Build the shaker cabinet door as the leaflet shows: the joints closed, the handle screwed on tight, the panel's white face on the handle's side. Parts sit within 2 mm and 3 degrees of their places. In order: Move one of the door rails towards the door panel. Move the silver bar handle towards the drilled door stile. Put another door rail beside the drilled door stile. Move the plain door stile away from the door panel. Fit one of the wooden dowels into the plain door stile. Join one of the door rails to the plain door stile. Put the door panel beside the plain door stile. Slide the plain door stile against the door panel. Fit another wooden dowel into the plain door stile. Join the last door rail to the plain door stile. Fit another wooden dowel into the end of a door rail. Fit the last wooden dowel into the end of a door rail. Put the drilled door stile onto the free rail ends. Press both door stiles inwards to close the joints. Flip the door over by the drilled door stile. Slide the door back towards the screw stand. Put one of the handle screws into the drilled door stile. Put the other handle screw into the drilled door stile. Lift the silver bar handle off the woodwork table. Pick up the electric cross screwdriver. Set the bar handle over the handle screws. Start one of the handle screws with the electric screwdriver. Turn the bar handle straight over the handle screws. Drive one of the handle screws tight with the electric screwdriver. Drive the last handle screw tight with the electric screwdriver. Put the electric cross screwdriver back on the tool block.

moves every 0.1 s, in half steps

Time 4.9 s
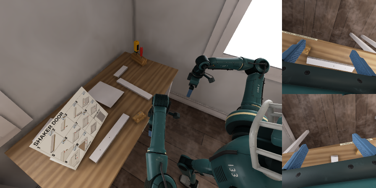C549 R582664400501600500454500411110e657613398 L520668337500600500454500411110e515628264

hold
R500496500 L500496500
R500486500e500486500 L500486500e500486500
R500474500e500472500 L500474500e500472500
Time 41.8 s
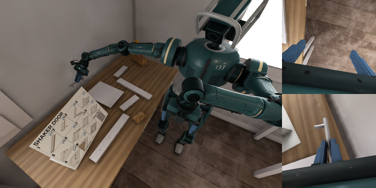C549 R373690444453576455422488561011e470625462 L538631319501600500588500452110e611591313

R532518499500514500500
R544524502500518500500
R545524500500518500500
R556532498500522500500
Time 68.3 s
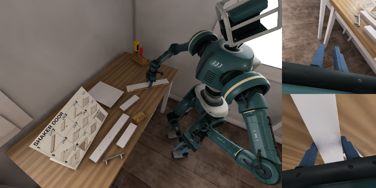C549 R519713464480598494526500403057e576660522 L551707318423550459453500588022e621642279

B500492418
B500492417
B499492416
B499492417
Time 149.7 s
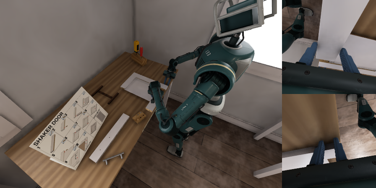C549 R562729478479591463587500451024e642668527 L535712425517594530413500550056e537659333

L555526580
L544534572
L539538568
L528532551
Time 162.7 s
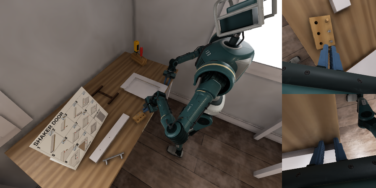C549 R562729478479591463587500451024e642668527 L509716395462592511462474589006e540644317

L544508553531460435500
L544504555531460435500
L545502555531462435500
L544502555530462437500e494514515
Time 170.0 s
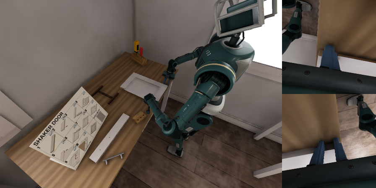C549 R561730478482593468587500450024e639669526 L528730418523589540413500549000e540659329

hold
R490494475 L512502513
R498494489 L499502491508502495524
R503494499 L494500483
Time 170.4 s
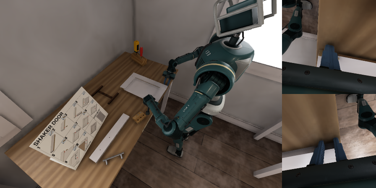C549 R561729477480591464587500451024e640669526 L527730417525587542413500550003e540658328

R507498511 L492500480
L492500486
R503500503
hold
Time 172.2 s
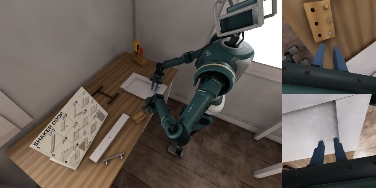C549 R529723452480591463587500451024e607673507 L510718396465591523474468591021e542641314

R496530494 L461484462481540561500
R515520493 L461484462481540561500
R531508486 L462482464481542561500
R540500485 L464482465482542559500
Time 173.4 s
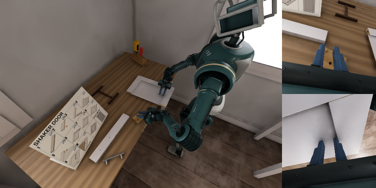C549 R548726443479590463587500451023e620679508 L497711383422550539544500590021e548633307

R538496484
R523466489
R501436503
R481430527
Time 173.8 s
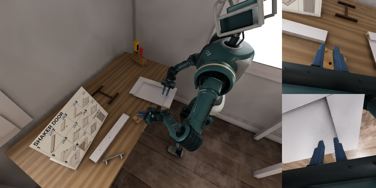C549 R553720441479590463587500451024e621678510 L497711383422550539544500590021e548633307

R467444554
R453470581
R443494601
R437508611
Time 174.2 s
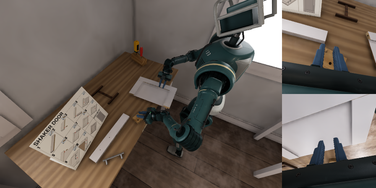C549 R544713456479591463587500451024e618672517 L497711383422550539544500590021e548633307

R437510611500502500500
R440508610
R439508612
R439508612
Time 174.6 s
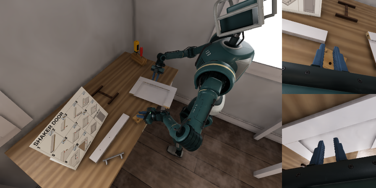C549 R531715480479591463587500451024e615667521 L497711383422550538544500590021e548633307

R439508612
R440508610
R443508602
R454506583
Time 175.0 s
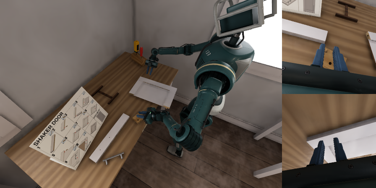C549 R519717503479590463587500451024e605660521 L497711383422550538544500590021e548633307

R471504555
R486502525
R495502509
hold
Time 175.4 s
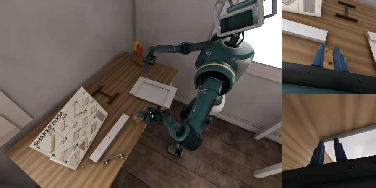C549 R514717510479591463587500450024e600657519 L497711383422550538544500590021e548633307

hold
L490526503500500500496
L480552508500498500500
L479552509
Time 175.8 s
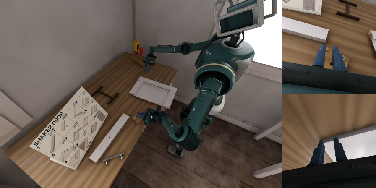C549 R514717510479591464587500450024e600657519 L495716383422550538544500590017e548638308

L482536508
L485524505
L490518505
L492512504
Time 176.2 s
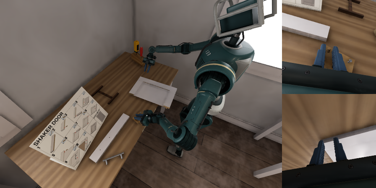C549 R514717510479591464587500450024e600657519 L491723385422550538544500590017e548644311

L493508502
L497504503
hold
hold
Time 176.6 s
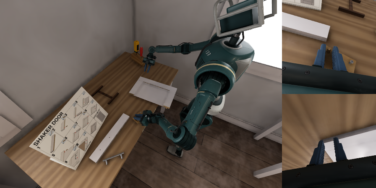C549 R514717510479591464587500450024e600657519 L491724385422550538544500590017e548645312

hold
L500500500500500500483
hold
hold
hold
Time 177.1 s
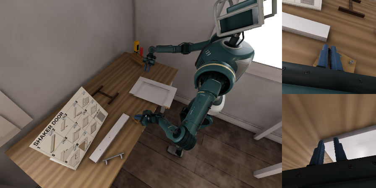C549 R514717510479591464587500450024e600657519 L491724385422550538544500590006e548645312

hold
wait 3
R489500494498496499500 L500490500
R479500488498492499500 L500478500
R474500484500492500500 L498456499
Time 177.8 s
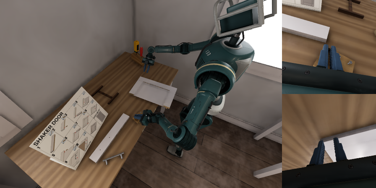C549 R512717509480590462588500453024e596656517 L491721385422550538544500590006e548643311

R475500486500492500500 L498440506501498496500
R480498490500492500500 L492454522508484478500
R488500493 L487480540515468459500
R495502496 L486500555520458446500
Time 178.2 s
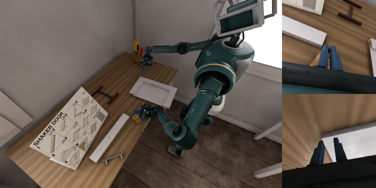C549 R508717507482590461590499457024e590653513 L489713389426559532532489594006e545639311

L488510560521456439500
R500500500 L490512562521456437500e456534556
L491512563523454438500
L493510566523454438500
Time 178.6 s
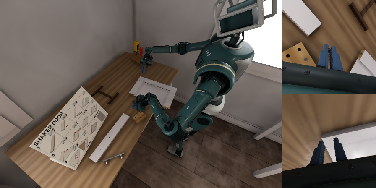C549 R508717507482591461590500457024e590653513 L486715402449583522490469594006e536647322

L493508566523456438500
L492504567523456438500
L493504566521456439500
L491504569521454437500
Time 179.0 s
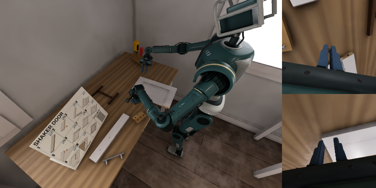C549 R508717507482591461590500457024e590653513 L484716416482595525447469579006e529653337

L491502569522454440500
L491500569522456440500
L492498567521458444500
L492498555517466455500
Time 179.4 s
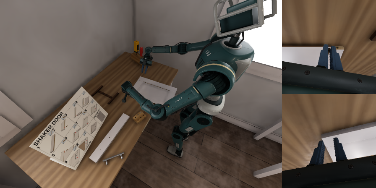C549 R508717507482591461590500457024e590653513 L482716431513591539415490552006e525658355

L494500534510476472500
L496500516506488485500
hold
hold
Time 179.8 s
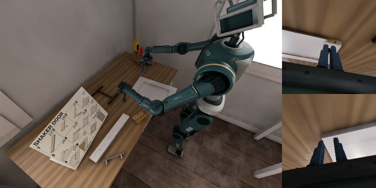C549 R508717507482590461590500457024e590653513 L482716436521586546409500542006e524658361

hold
R496530494500498500500 L485526507499500502500
R493556489502496501500 L471548515
R493556489 L474552518
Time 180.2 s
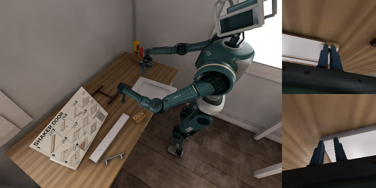C549 R507723506482591461591500458024e587653508 L479721437521587545409500542006e524659366

R496538494 L485542511499498502500
R498522495 L495532507
R499516497 L500528504
L500520504
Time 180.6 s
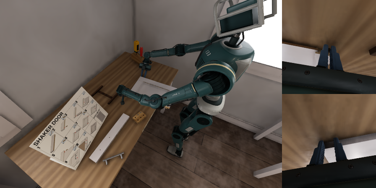C549 R507729505482591462591500459024e582651502 L477729439520587546409499541006e525660373

L501512503
hold
L500502500
hold
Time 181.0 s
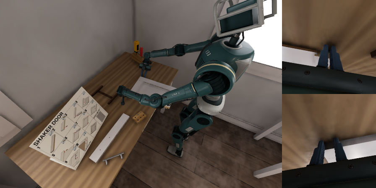C549 R507729505482591462591500459024e581650502 L477730440520587545409499541006e525660374

hold
hold
L502500505
L504500508
L505500508
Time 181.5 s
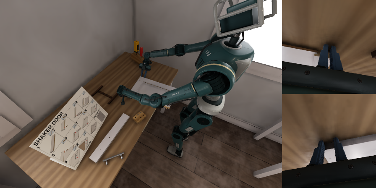C549 R507729505482591462591500459024e581650502 L477730441520587545409499541006e525660375

L505500508
L507500511
R499500497 L505500515
R498500495 L506498517
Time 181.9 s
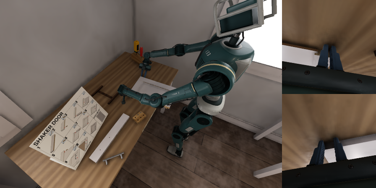C549 R507730505482591462591500458024e581650502 L478730442520587545409499541006e525660375

R496500488 L510498519
R492500482 L511498521
R489498477 L514498526
R489496472 L514498531
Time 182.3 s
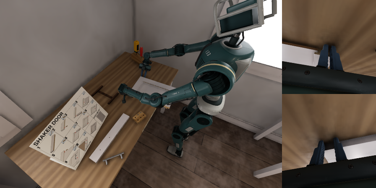C549 R507730505483592464591500458024e581650501 L479730444519588544409499541006e525660376

R487496467 L517498534
hold
hold
R488496470
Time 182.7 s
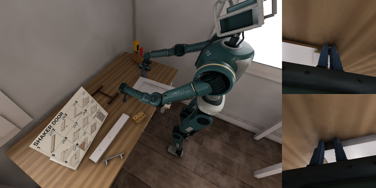C549 R506730504483592465591500458024e580650500 L479730445519588543409500541006e525660377

hold
hold
R495496485 L507498511
R501496498 L502498501507500498510
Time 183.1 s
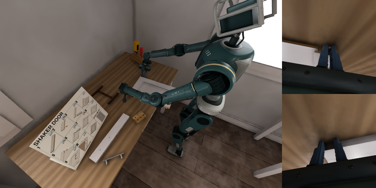C549 R506730504483592464591500458024e580650500 L479730445519588543409500541006e525660377

R504498501 L500498500505500498509
hold
R502500501497500501500
hold
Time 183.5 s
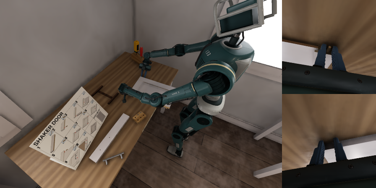C549 R507730504482591462591500459024e582651502 L479730445520587545409499541015e525661377

hold
L498500495
L488502476
L481502461
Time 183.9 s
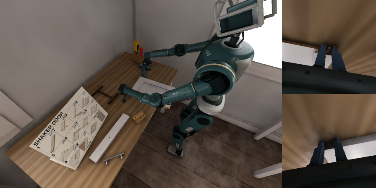C549 R507729505482590461591500459024e582651502 L479730443520587545409500541015e525660376

L484502468
hold
hold
L500500500500500500485
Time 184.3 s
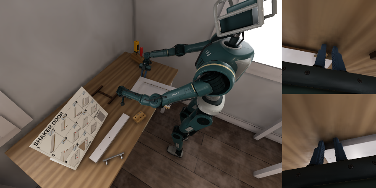C549 R507730505482591461591500459024e582651502 L477731439520587545409500541015e525660375

hold
hold
hold
hold
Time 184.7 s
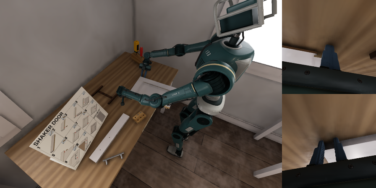C549 R507730505482591461591500459024e582651502 L476731439520587545409500541000e525660374

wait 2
L502500505
R498500499 L505500510
R498500495 L505500515
R495500490 L507500515
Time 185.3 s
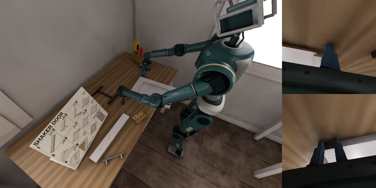C549 R506729504482591461591500459024e581650501 L477731441520587545409500541000e525660375

R496500488 L507498515
R492498482 L511498523
R489498477 L513498528
R487498472 L517498534
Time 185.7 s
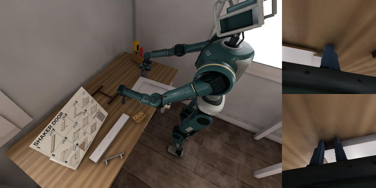C549 R507730505483591463591500458024e581650501 L477731441519588544409500540000e525660376

R485496467 L518500537
R482496461e489490479 L519500539
R482496457e486492475 L521500542
R481494453e489496477 L522500544
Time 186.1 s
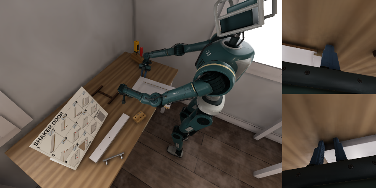C549 R506730505484592465591500458024e579648498 L478731442518589543408500540000e525660376

R480494450e494500483 L522500544
R478494445e497504486 L523500547
hold
hold
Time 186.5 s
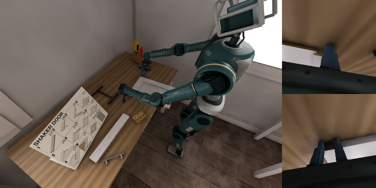C549 R507730505484593467591500458024e578648498 L478731443518589542408500540000e525660377

hold
R485494465e507512503 L511500521
R492494482 L501500498510504495524
R500494494 L496500488
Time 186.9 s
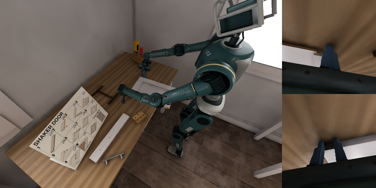C549 R506730504483592464591500458024e579649499 L477731442519588543409500541000e525660376

R505498504 L495498485
R507502509 L496500488
L498500495
L499500497
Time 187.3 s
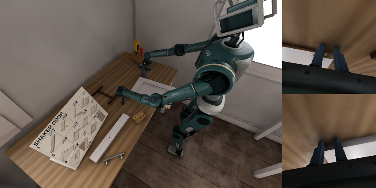C549 R507730505482591462591500459024e581650501 L477731440520587545409500542024e525660375

hold
hold
hold
R504488501500500500540 L500486496500500500540
R513476500500500500540 L499470491500500500540e494490470
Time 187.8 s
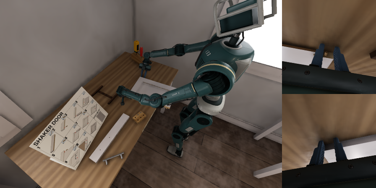C549 R506729504482590461591500459028e583651503 L477729439520587545409500542028e525660374

R522472499500500500539 L498460489500500500540
R524474494 L496458483500500500540
R538478484 L493452461499500502540
R558482475e578532555 L493442440
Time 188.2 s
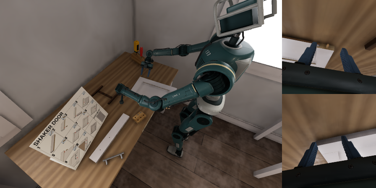C549 R512723503482591462591500459064e595658514 L476720435520587545409499541064e523658365

R576484469 L487448416492502504500
R589484463 L472466391482502508500
R593484458 L463486375474504514500
R595484457 L460496368469504514500
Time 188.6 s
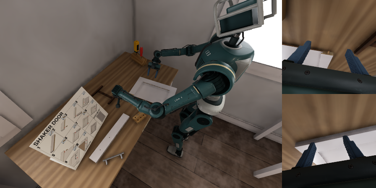C549 R530720496482591462591501458067e615664524 L470713413515593534410498543086e523653351

R585484461 L459498365469504514500
R562490472 L458496367469504514500
R536494484 L458496367468504516500e503468456
R515498493 L459496365468504516500e505468459
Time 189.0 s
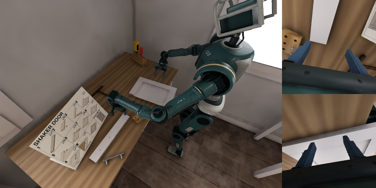C549 R544717489482591461591500459067e627666528 L462712385505599512411499546086e523647341

R503498497500498500500 L457494362468502516500
L458494367469502514500
L463496382474504514500
L472496410479504511500
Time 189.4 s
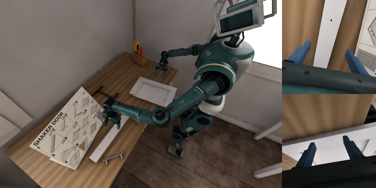C549 R545717489482591461591500459067e627665528 L453711357494599491413499548086e525642335

L484496445486502508500
L493498478
hold
hold
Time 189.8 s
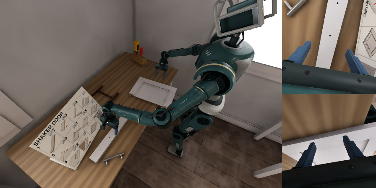C549 R545717489482591461591500459067e627665528 L451710350491599485413499549086e525641333

hold
L500500500
L500504500
L497528501
L497556501498498499485
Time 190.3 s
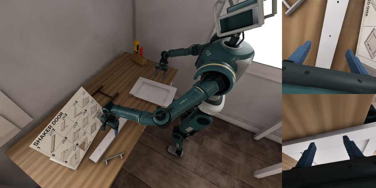C549 R545717489482591461591500459067e627665528 L451714350491599485413499549086e525642334

L497568501
L499566502
L500552500500500500500
L500540500
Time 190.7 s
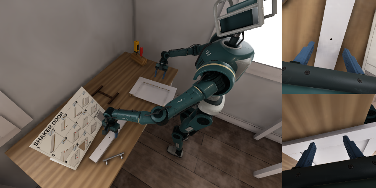C549 R545717489482591461591500459067e627665528 L450727350492598485413500549071e524648341

L500526500
L500516500
L500508500
hold
